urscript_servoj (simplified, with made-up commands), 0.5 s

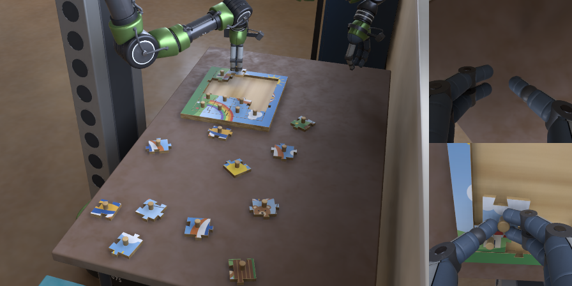R joints -60 7 96 30 -77 130, 272 218 71, 0 -1 -100, 35 -94 1, 6, tips 0 -12 146, 12 11 146, -12 12 146. L joints 23 40 48 31 -111 53, 629 400 79, 4 2 -100, -32 -95 -3, 18, tips 0 18 146, 12 -17 147, -12 -17 147. Torso joints 660. Base. Camera 928 -1207 852, -38 72 -58, 89 46 0
right: servoj([-1.0517, 0.1306, 1.6704, 0.5220, -1.3432, 2.2685])
right: rq_move(242)
right: set_thumb([0.000, -0.012, 0.146])
right: set_index([0.012, 0.011, 0.146])
right: set_middle([-0.012, 0.012, 0.146])
left: servoj([0.4032, 0.6925, 0.8416, 0.5348, -1.9416, 0.9185])
left: rq_move(219)
left: set_thumb([0.000, 0.018, 0.146])
left: set_index([0.012, -0.017, 0.147])
left: set_middle([-0.012, -0.017, 0.147])
set_torso([0.660])
set_base([0.000, 0.000, 0.0000])

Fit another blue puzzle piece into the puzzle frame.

right: servoj([-1.0749, 0.1618, 1.5774, 0.5322, -1.2834, 2.2436])
right: rq_move(246)
right: set_thumb([0.000, -0.010, 0.145])
left: servoj([0.4540, 0.7665, 0.7024, 0.6277, -1.7770, 1.1401])
left: rq_move(218)
set_base([0.000, 0.000, 0.0001])
